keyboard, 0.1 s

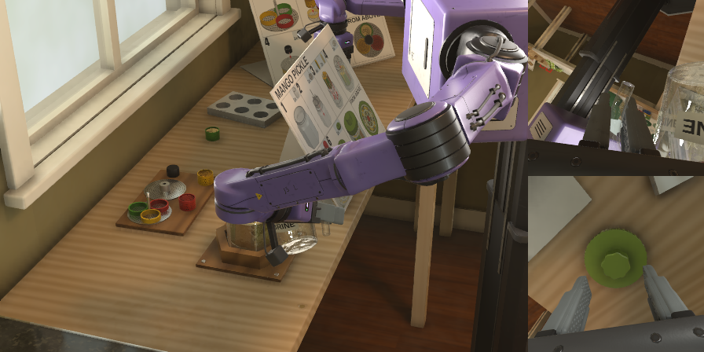R 154 854 2062, 0 100 0, -67 0 74, 64. L 96 782 1275, 73 49 49, -68 37 64, 17. Base. Camera 944, -1 48 88, 100 3 0

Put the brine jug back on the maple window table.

L> a10 f4 s7 i1 j1 x17
